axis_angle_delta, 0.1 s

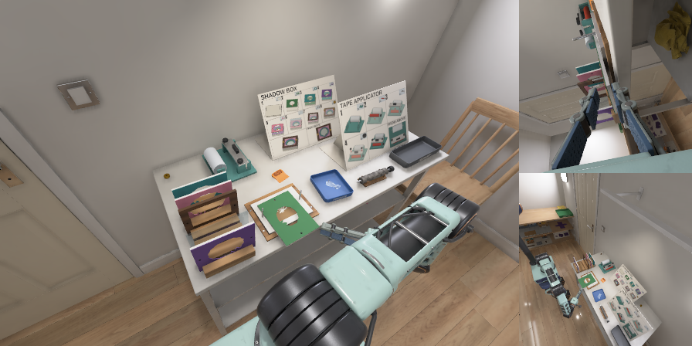R 262 -322 28, 78 62 -5, -4 -4 -100, 25. Base. Head -29 46. Camera -10 95 767, 61 -33 -72, -48 -88 0

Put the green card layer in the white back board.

position: -0.5 -0.3 4.3; rotation: -0.66 0.55 0.51 14.8; gripper: 3.5
base: 0.0 0.0 0.0
